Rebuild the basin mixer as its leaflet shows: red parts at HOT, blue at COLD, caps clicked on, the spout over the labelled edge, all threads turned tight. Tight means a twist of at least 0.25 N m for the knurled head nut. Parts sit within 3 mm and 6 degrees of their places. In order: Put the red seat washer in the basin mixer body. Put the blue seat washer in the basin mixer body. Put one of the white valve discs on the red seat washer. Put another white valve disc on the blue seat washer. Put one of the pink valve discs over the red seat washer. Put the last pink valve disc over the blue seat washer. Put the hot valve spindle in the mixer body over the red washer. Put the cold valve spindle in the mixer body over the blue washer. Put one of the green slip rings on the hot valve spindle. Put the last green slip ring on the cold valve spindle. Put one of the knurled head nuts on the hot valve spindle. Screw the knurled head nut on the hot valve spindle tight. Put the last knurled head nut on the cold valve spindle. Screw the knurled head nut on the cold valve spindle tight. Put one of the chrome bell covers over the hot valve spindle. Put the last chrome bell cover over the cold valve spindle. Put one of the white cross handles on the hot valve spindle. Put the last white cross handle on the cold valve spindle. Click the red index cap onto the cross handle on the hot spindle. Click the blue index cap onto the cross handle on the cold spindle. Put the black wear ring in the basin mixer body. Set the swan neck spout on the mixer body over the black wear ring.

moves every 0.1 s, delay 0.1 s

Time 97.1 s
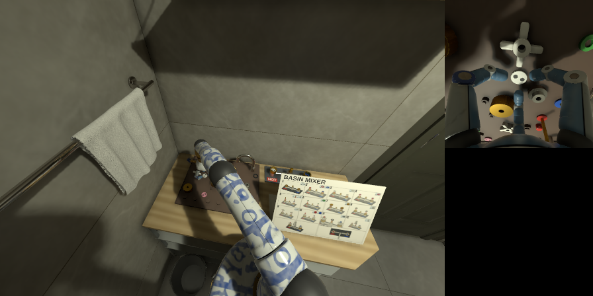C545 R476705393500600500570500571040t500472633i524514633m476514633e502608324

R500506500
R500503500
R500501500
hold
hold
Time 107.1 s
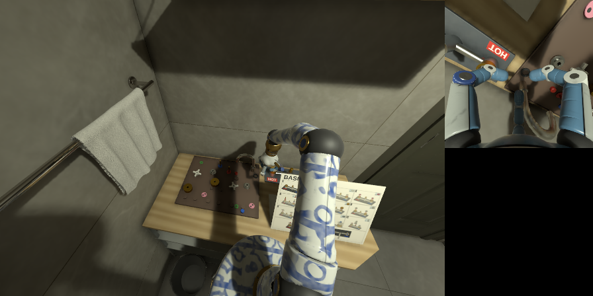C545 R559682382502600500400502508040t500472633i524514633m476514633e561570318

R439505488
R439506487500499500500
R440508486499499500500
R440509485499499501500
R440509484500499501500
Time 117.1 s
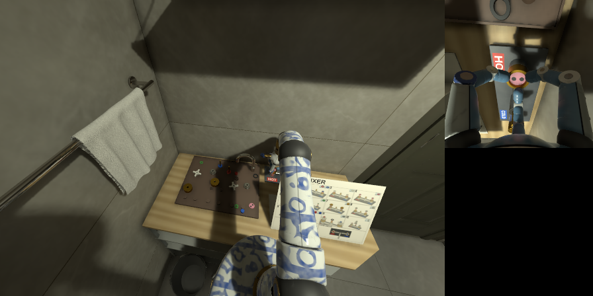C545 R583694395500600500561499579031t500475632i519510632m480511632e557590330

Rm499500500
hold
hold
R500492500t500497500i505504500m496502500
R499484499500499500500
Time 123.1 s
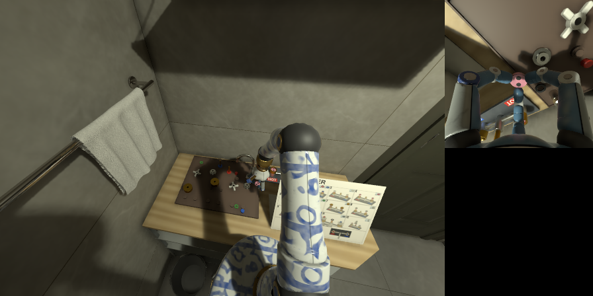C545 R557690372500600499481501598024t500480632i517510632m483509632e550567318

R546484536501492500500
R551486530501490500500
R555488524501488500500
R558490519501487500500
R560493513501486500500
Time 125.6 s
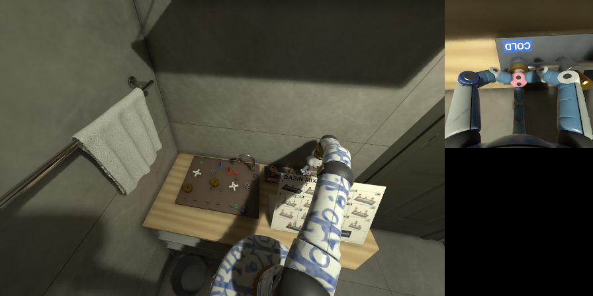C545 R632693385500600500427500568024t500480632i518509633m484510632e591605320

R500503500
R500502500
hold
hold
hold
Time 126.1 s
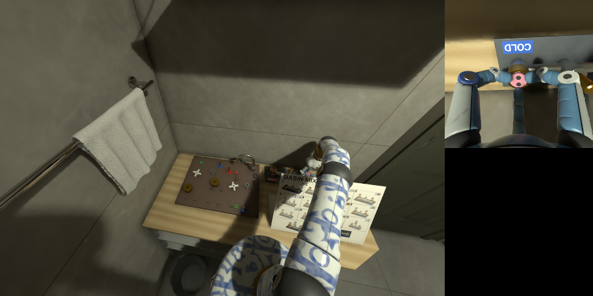C545 R632694385500600500427500568024t500479632i517509632m483509632e591606320

Rt500501499i498499499m502499499
Rt500501500i499500500m501500500
Rt500499500i501501500m499501500
Rt500498500i502501500m498501500
Rt500497500i503501500m497501500
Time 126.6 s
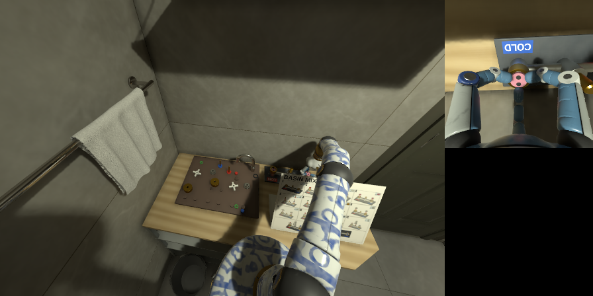C545 R632694385500600500427500568026t500479632i518510632m482510632e591606320

Rt500497500i503502500m497502500
hold
hold
hold
hold
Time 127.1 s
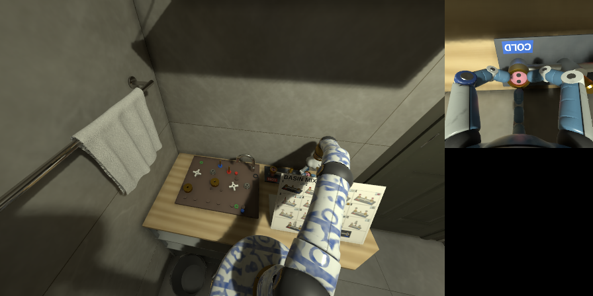C545 R632694385500600500427500568032t500476632i521512632m479512632e591606320

R500492500
R498483500
R489479500
R478479501
R463478502
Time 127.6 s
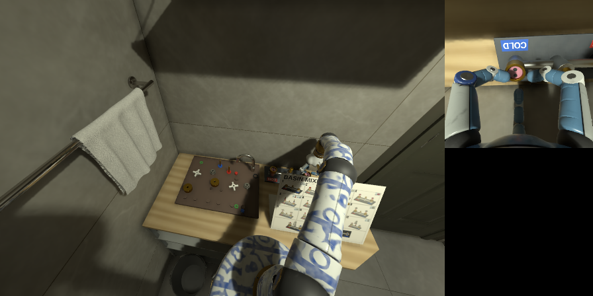C545 R628686386500600500427500568032t500476632i521512632m479512632e589596319

R450479502
R443480502
R442482502
R442483503
R442485503
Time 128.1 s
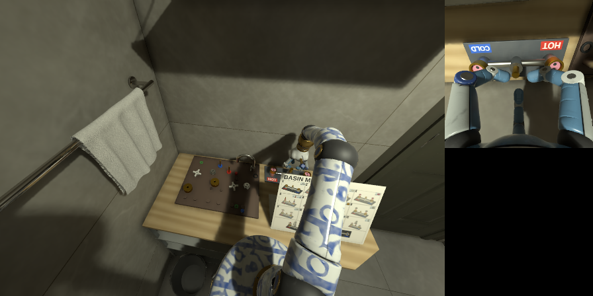C545 R599676387501600501427500569032t500476632i521512632m479512632e575577318

R441486503
R442487503
R441488504
R441489504
R441491504
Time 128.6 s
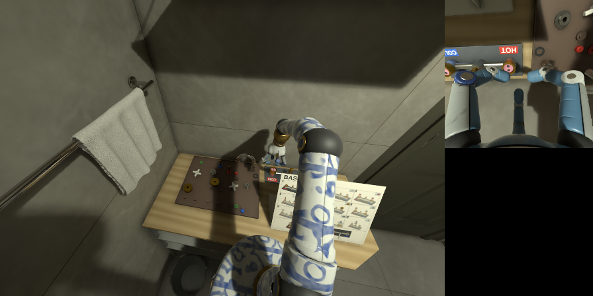C545 R571670390500600501427500569032t500476632i521512632m479512632e563570318

R441493504
R441495505
R441498506
R441502506
R442506507
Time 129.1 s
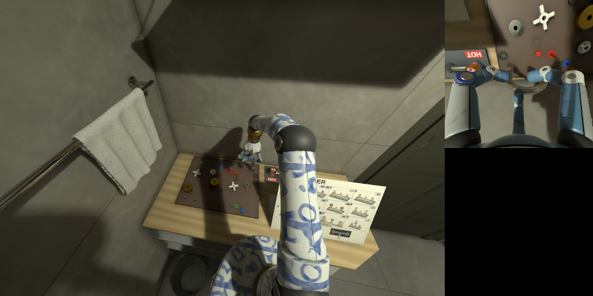C545 R539668393500600500427500569032t500476632i521512632m479512632e547568320

R446514507
R453521507
R468523504
R483520502
R494514501
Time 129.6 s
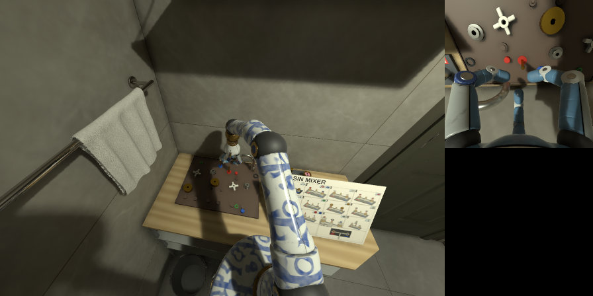C545 R515678396500600500427500568032t500476632i521512632m479512632e533579326

R498508501
R500503500
hold
hold
hold
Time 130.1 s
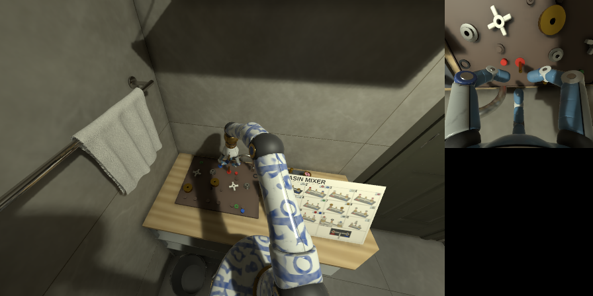C545 R515680396500600500427500568032t500476632i521512632m479512632e533580326

hold
Rt500498503i502502503m498502503
Rt500486511i513508511m487508511
Rt500468515i531518516m469518516
Rt500457511i540523511m459523511
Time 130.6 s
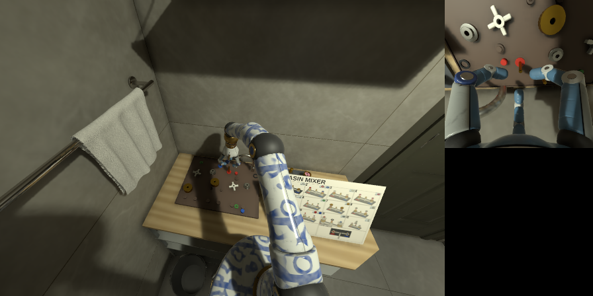C545 R515680396500600500427500568064t500460644i535520644m466520644e533580326

Rt500461504i535520503m464520503
Rt500474499i522513498m478512498
Rt500487498i510506498
Rm497502499
hold
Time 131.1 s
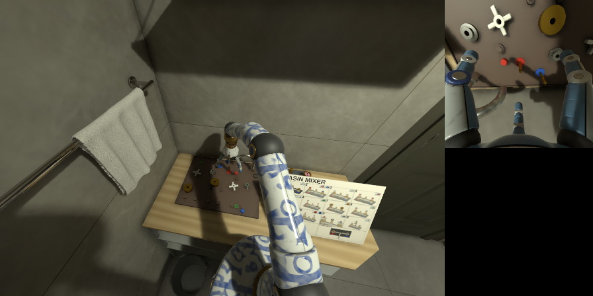C545 R515680396500600500427500568142t500419647i571541647m430540647e533580326

R500500500t500508500i495497500m504498500
Rt500513500i490494500m509495500
Ri490494500m510495500
Rt500508499i491495499m509495499
Rt500505499i491495499m509495499
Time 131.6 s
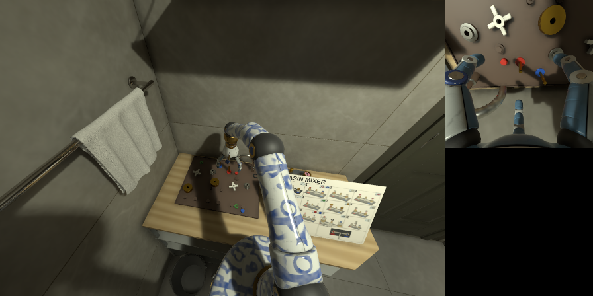C545 R515680396500600500427500568123t500431647i560535647m439535647e533580326

Rt500505500i491495500m509494500
Rt500505500i490494500m510494500
Rt500507500i489494500m511494500
Rt500508500i490494500m510494500
Rt500508500i490494500m510494500
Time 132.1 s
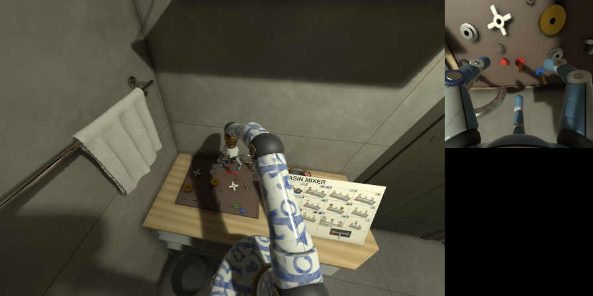C545 R515680396500600500427500568094t500440647i545526647m454526647e533580326

Rt500508500i490494500m510494500
Rt500508500i490494500m510494500
Rt500508500i490494500m511494500
Rt500511500i490494500m511494500
Rt500512500i489494500m511494500
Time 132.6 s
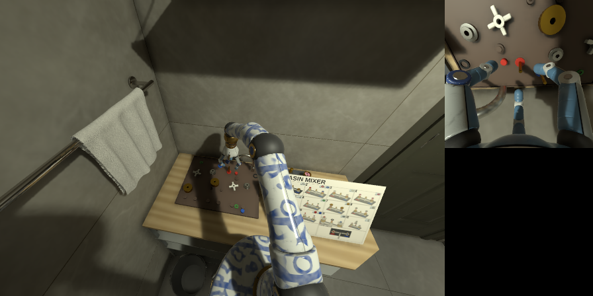C545 R515680396500600500427500568059t500455647i529517647m471517647e533580326

Rt500512500i490495500m509495500
Rt500512500i495497500m505497500
Rt500512500i497498500m503498500
Rt500503500i498499499m502499499
Rt500503499i493496498m507496498
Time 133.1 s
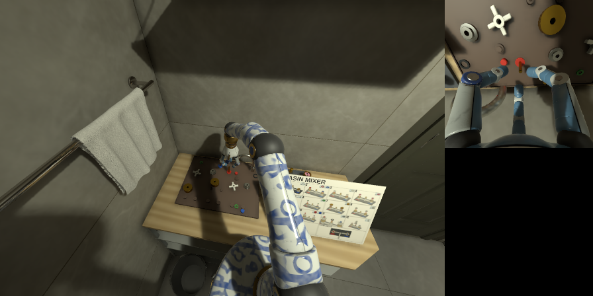C545 R515680396500600500427500568034t500473647i520512647m480512647e533580326

Rt500502500i499500500m501500500
Rt500502500i499500500m501500500
Rt500505499i496498499m504498499
Rt500503500i502501500m498501500
R500500500t500503499i498499499m502499499
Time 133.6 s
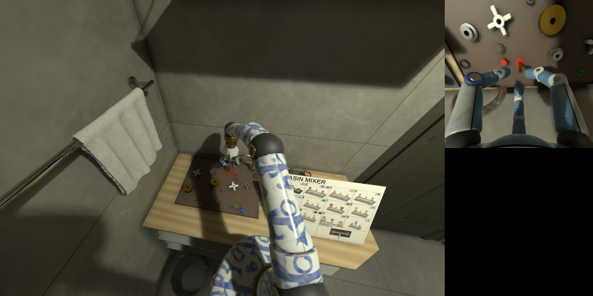C545 R515680396500600500427500568025t500477646i516510646m484510646e533580326

R500501501t500501501i504502501m497502501
hold
R500501501t500500501
R500501501
R500502501m499500500
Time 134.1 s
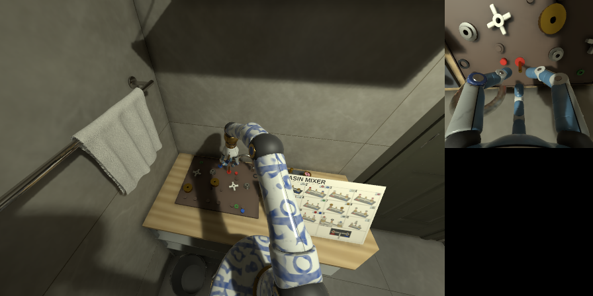C545 R515680397500600500427500568029t500478647i519511646m481511646e533581326

R500502501
R500502501
hold
R500502501
hold
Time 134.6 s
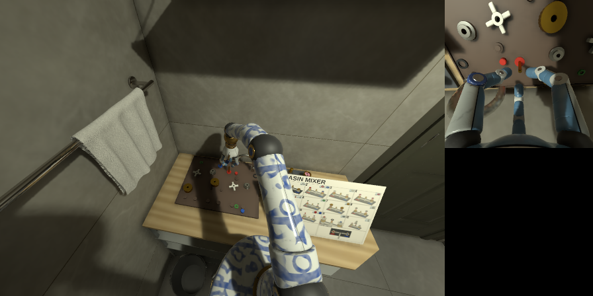C545 R515681398500600500427500568029t500478647i520512646m481511646e533582327

R500502501
R500501501
R499501501
R499502501
R500502501
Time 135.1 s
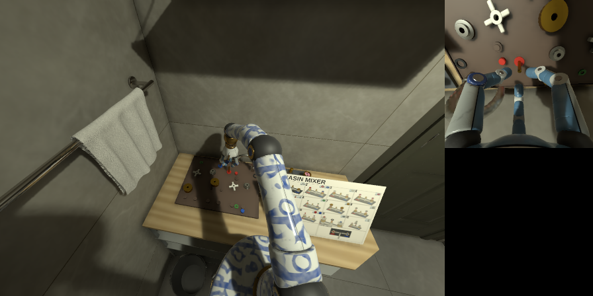C545 R514683398500600500427500568029t500478647i520512646m481511646e533583328

R500502501
R500502501
R500502501
R500501501
R500501501
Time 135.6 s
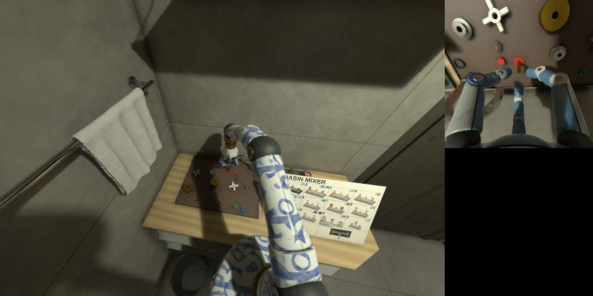C545 R514684399500600500427500568029t500478647i520512646m481511646e532585328

R500501501
R500501501
R500502501
R500502501
R500502501
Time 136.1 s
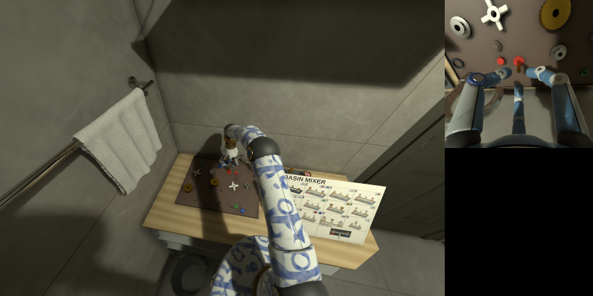C545 R514685399500600500427500568029t500478647i520512646m481511646e532586329

R500502501
R500502501
R500501501
R500501501
R500501501
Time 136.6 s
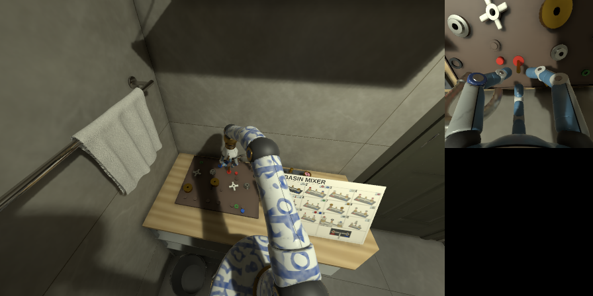C545 R514686400500600500427500568029t500478647i520512646m481511646e532587329

R500501501499500500500
hold
hold
R500500500
hold
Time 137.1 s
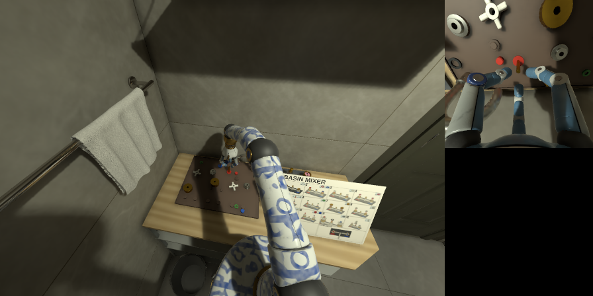C545 R514686400500600499427500568029t500478647i520512646m481511646e532588329

hold
hold
R500500500
hold
hold
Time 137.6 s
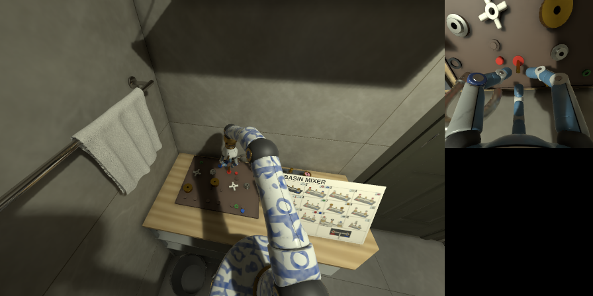C545 R514686400500600499427500568029t500478647i520512646m481511646e532588329

R500509500t500506500i496498500m504498500
R500519499501500500500
R500521499t500506500i496497500m504498500
R500515499t500506500i496497500m504498500
R500510500t500506500i496497500m504498500
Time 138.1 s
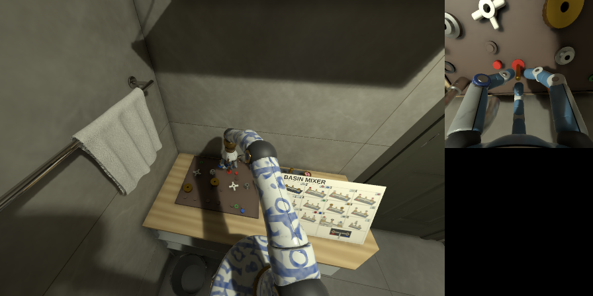C545 R514693400500600500427500568019t500484647i516509647m484509646e532591330

R500506500t500506500i496498500m504497500
Rt500506500i496498500m504497500
Rt500506500i496498500m504497500
Rt500505500i496497500m504498500
Rt500503499i497498499m503499499
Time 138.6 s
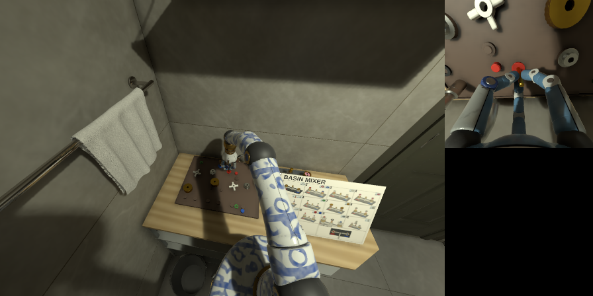C545 R514695400500600500427500568006t500492648i511506647m489506647e532593331

Rt500506496i492496495m508495495
Rt500510493i487493491m513492491
Rt500511493i486492491m514492491
Ri487493492
R500499500
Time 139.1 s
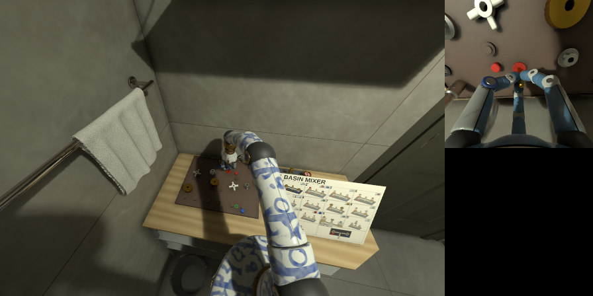C545 R514695400500600500427500568003t500494646i510505646m490505646e532593331

R501492500
R501483499
R505473495
R511466490
R524462484
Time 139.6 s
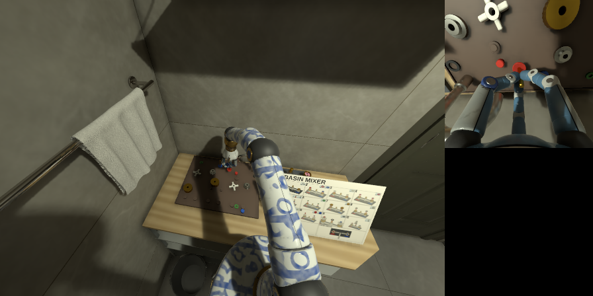C545 R516685398500600501427499568003t500494646i510505646m490505646e534584328

R537464481
R549471483
R556479487
R560486493
R561491498
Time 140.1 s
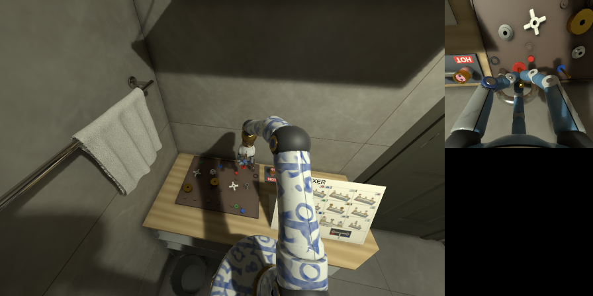C545 R542671390500600501427499568003t500494646i510505646m490505646e548568320

R561496502
R561499505
R561503508
R558505510
R546508508500500499500
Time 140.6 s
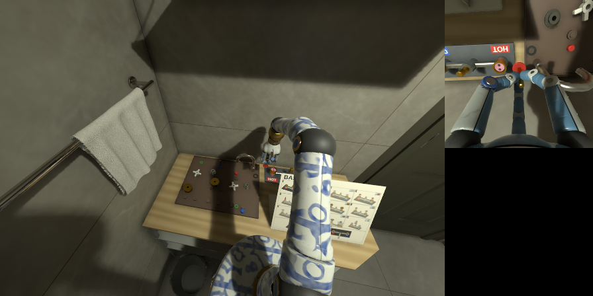C545 R574671393499600500427500568003t500494646i510505646m490505646e563574320

R531509506
R517508504
R507507502t500509495i487494492m514493491
hold
R500501500
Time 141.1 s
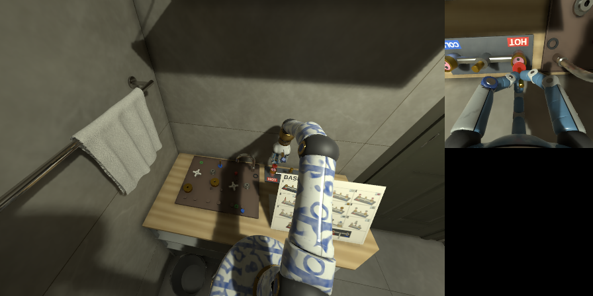C545 R583675394500600500427500568003t500494646i510505646m490505646e567579322

hold
hold
hold
R501506499500500501500
R502513499499500502500
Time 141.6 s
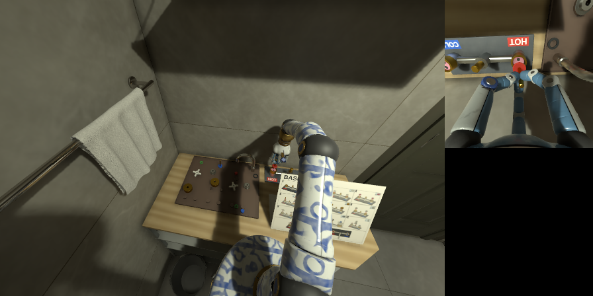C545 R583676394500600500427500568003t500494646i510505646m490506646e568579322

R502514499499500503500
R501511500
R501508500
R500506500
R500504500
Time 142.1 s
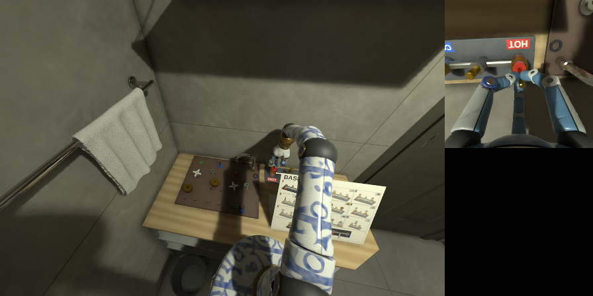C545 R584682394497600499427499568003t500494646i510505646m490506646e569583324

R500503500
R500502500i486495492
hold
hold
hold
